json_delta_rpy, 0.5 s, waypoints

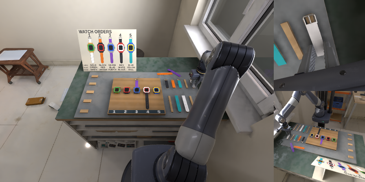R 570 -245 890, 0 0 -100, 0 -100 0, 19. Base. Head 0 52. Camera 17 153 1522, 62 0 -79, 0 -100 0

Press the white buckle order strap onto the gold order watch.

{"arm": {"position": {"x": -0.6, "y": 32.1, "z": 61.9}, "rotation": {"roll": -0.1, "pitch": -0.1, "yaw": 0.0}, "grip": 0.10}, "head": {"pan": -0.1, "tilt": 0.0}}
